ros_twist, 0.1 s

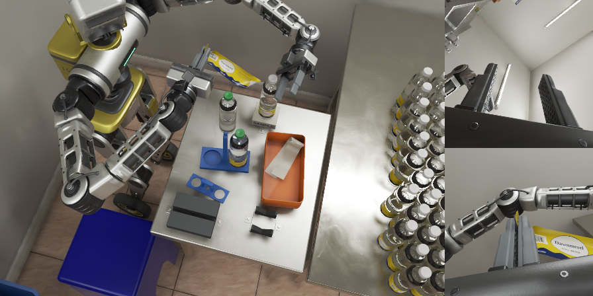R 371 -4 484, 0 100 0, 100 0 1, 2. L 600 12 396, 0 -100 0, 59 0 81, 51. Base. Camera 678 -643 1393, -16 40 -90, 93 37 0

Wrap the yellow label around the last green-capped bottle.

right_twist: {linear: {x: 0.000, y: 0.000, z: 0.000}, angular: {x: 0.00, y: 0.00, z: 0.00}}
right_gripper: {position: 0.000}
left_twist: {linear: {x: -0.097, y: 0.136, z: 0.044}, angular: {x: 0.00, y: -1.59, z: 0.01}}
left_gripper: {position: 0.075}
cmd_vel: {linear: {x: 0.000, y: 0.000}, angular: {z: 0.00}}
